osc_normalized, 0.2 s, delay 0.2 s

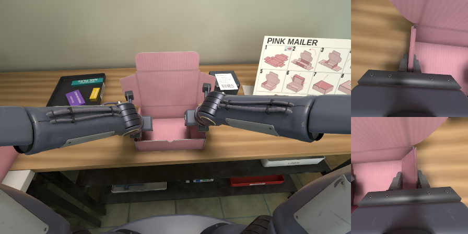R 457 -104 38, 51 7 -86, 2 -100 -7, 42. L 459 109 21, 54 0 -84, 1 -100 0, 10. Base. Camera 48 -4 540, 66 -4 -75, -5 -100 0

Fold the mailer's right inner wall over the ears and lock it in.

[-0.001, -0.048, 0.008, -0.005, -0.004, -0.003, 0.71, 0.000, 0.000, 0.000, 0.000, 0.000, 0.000, 0.83, 0.000, 0.000, 0.000]
